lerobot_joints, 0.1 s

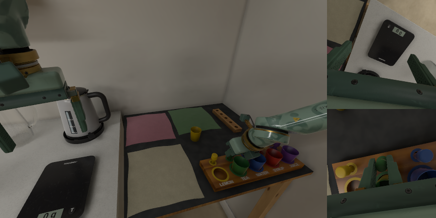R joints 11 121 -37 133 -132 36 65, 375 -461 939, 43 -11 -90, -24 -97 0, 21. L joints 134 19 -98 89 -96 116 -150, 453 57 1183, 0 0 -100, 0 100 0, 110. Torso joints 301. Base. Head -28 30. Camera 161 -43 1362, 76 -41 -50, -47 -88 0
{"right_j1.pos": 11.1, "right_j2.pos": 120.7, "right_j3.pos": -36.7, "right_j4.pos": 133.0, "right_j5.pos": -132.3, "right_j6.pos": 36.5, "right_j7.pos": 64.5, "right_grip.pos": 19, "left_j1.pos": 133.9, "left_j2.pos": 18.8, "left_j3.pos": -98.3, "left_j4.pos": 88.6, "left_j5.pos": -95.6, "left_j6.pos": 116.0, "left_j7.pos": -149.9, "left_grip.pos": 100, "t1.pos": 301.3, "forward.pos": 0.0, "left.pos": 0.0, "turn_left.pos": 0.0, "pan.pos": -28.0, "tilt.pos": 30.0}

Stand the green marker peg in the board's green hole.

{"right_j1.pos": 11.1, "right_j2.pos": 120.6, "right_j3.pos": -36.8, "right_j4.pos": 133.1, "right_j5.pos": -132.6, "right_j6.pos": 36.6, "right_j7.pos": 64.7, "right_grip.pos": 31, "left_j1.pos": 133.9, "left_j2.pos": 18.8, "left_j3.pos": -98.3, "left_j4.pos": 88.6, "left_j5.pos": -95.6, "left_j6.pos": 116.0, "left_j7.pos": -149.9, "left_grip.pos": 100, "t1.pos": 301.3, "forward.pos": -0.1, "left.pos": 0.0, "turn_left.pos": 0.0, "pan.pos": -28.0, "tilt.pos": 30.0}
